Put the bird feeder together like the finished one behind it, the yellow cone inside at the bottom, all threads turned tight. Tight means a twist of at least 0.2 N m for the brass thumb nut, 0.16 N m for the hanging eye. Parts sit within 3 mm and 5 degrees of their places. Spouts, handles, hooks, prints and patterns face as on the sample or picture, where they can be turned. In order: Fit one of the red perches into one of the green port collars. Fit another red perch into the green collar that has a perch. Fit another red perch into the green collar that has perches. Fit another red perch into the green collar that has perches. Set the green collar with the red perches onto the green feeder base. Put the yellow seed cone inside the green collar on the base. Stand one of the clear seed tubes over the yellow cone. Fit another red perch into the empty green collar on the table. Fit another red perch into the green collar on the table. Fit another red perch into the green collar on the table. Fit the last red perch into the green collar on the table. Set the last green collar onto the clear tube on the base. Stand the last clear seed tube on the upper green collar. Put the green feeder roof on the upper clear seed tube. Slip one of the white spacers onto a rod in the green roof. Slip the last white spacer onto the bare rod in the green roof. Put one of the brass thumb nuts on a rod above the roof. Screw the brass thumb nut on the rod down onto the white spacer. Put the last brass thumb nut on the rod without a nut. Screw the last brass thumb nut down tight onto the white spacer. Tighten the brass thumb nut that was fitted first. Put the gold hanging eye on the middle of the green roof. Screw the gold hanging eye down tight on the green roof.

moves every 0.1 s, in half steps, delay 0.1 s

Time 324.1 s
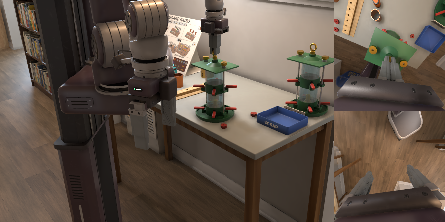C524 R489590422500600500549500587094e471483466 L540604607500600500577500436005e508488587

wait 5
L500500500500500500537
hold
hold
hold
hold
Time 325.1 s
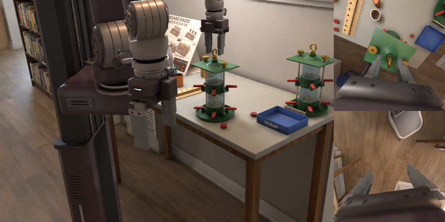C524 R490590422500600500549500587094e471483466 L540604607500600500577500436042e508488587

L497498499500474500500
L497500499500440500500
L499500498500412500500
L499500498500396500500
L500500500500390500500
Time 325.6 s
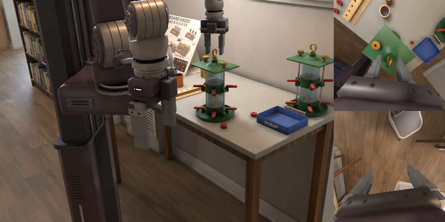C524 R489590422500600500549500587094e471483466 L540605606500600500595500470042e508488587

L498500501500388500500
L498498501500386500500
L499498498500388500500
L499498498499388498500
L500500500499388498500
